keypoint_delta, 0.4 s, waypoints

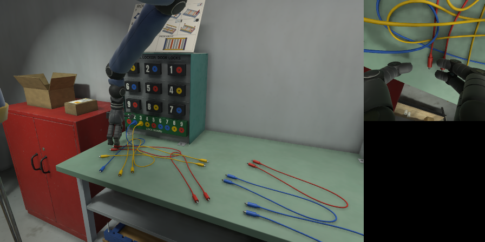R -332 437 992, -10 99 -1, 7 0 -100, 51, tips 0 -38 161, 15 36 163, -15 36 163. Base. Camera 464, 0 31 95, 100 -1 0

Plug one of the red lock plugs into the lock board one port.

R499516503498500503501500494t500500500i500500500m500500500 B500500500
